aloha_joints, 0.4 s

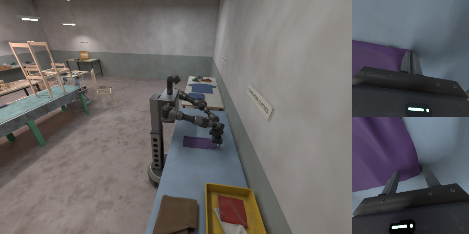R joints 77 0 -116 41 -64 11 46, 622 -127 23, -2 0 -100, 100 0 -2, 62. L joints 78 -12 -126 39 -58 17 59, 599 33 14, -1 -1 -100, 100 0 -1, 4. Torso joints 814. Base. Camera 342 -1493 1180, -13 85 -50, 99 16 2
[1.355, -0.204, -2.200, 0.674, -1.018, 0.305, 1.026, 0.04, 1.352, 0.000, -2.016, 0.708, -1.121, 0.193, 0.802, 0.57, 0.814, 0.000, 0.000, 0.000]

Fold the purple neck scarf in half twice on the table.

[1.355, -0.204, -2.201, 0.673, -1.018, 0.305, 1.026, 0.01, 1.338, -0.012, -2.027, 0.677, -1.111, 0.202, 0.790, 0.57, 0.814, 0.000, 0.000, 0.000]
